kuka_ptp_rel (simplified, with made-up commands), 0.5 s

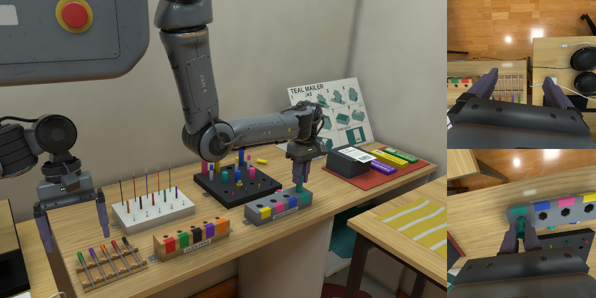R joints 2 6 80 86 -25 -93 -64, 149 -657 89, -1 0 -100, -16 99 0, 18. L joints -25 20 -68 127 -10 -101 76, -11 -13 170, -24 -6 -97, 4 100 -7, 94. Torso joints 584. Base. Camera -661 -22 624, 83 -38 -40, -41 -91 2

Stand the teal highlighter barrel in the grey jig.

R: PTP_REL {A1 0.17, A2 0.05, A3 0.22, A4 -0.10, A5 -0.09, A6 -0.13, A7 -0.15}
R: GRIP(29.8)
